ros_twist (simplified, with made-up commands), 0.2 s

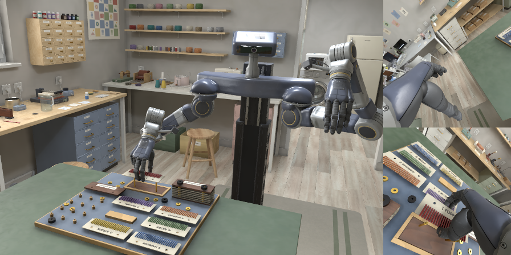R 463 -308 928, 0 0 -100, 100 0 0, 54, tips 15 12 124, 24 82 126, 6 81 125, -10 42 57, -22 41 52. L 444 323 1211, 0 0 -100, -100 0 0, 96, tips 15 12 123, 21 -106 124, 4 -106 125, -13 -107 122, -28 -104 102. Base. Camera 1509 271 1482, -90 -34 -29, -36 93 3

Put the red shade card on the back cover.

right_twist: {linear: {x: -0.094, y: -0.018, z: -0.010}, angular: {x: 0.00, y: 0.00, z: 0.00}}
right_gripper: {position: 0.039}
right_thumb: {thumb_x: 0.000, thumb_y: 0.000, thumb_z: 0.000}
right_index: {index_x: 0.000, index_y: 0.000, index_z: 0.000}
right_middle: {middle_x: 0.000, middle_y: 0.000, middle_z: 0.000}
right_ring: {ring_x: 0.000, ring_y: 0.000, ring_z: 0.000}
right_little: {little_x: 0.000, little_y: 0.000, little_z: 0.000}
left_twist: {linear: {x: 0.000, y: 0.000, z: 0.000}, angular: {x: 0.00, y: 0.00, z: 0.00}}
left_gripper: {position: 0.096}
left_thumb: {thumb_x: 0.000, thumb_y: 0.000, thumb_z: 0.000}
left_index: {index_x: 0.000, index_y: 0.000, index_z: 0.000}
left_middle: {middle_x: 0.000, middle_y: 0.000, middle_z: 0.000}
left_ring: {ring_x: 0.000, ring_y: 0.000, ring_z: 0.000}
left_little: {little_x: 0.000, little_y: 0.000, little_z: 0.000}
cmd_vel: {linear: {x: 0.000, y: 0.000}, angular: {z: 0.00}}
